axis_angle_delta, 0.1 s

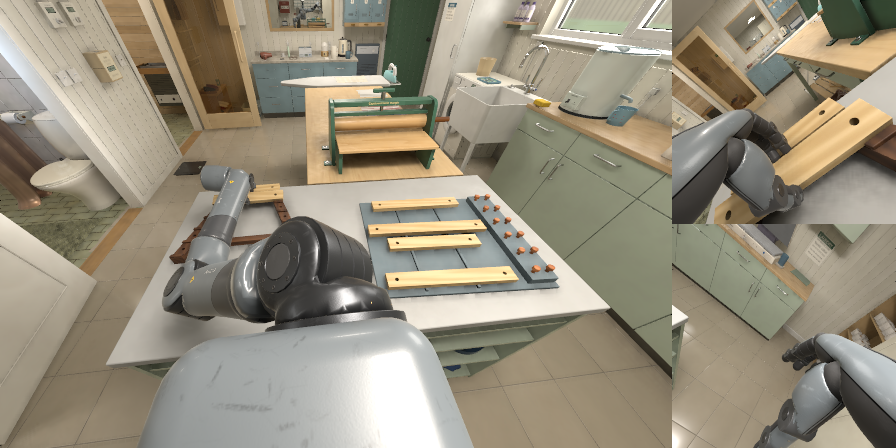R 586 -68 339, 0 0 -100, 100 0 0, 96, tips 17 -13 122, 29 106 123, 6 107 125, -18 107 121. L -193 805 59, 0 20 -98, -1 -98 -20, 40, tips 17 -18 123, 26 -75 125, 6 -74 125, -14 -43 56. Base. Head 83 45. Camera 60 81 587, 9 71 -70, 99 -12 0

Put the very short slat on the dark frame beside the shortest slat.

right position: 0.0 0.0 0.0
left position: 0.0 0.0 -0.1; rotation: -1.00 -0.05 -0.01 3.2; gripper: 2.5; thumb: 0.2 -1.8 -0.3; index: -0.1 0.9 -0.1; middle: 0.0 0.8 -0.2; ring: 0.0 0.0 0.0
base: 0.0 0.0 0.0
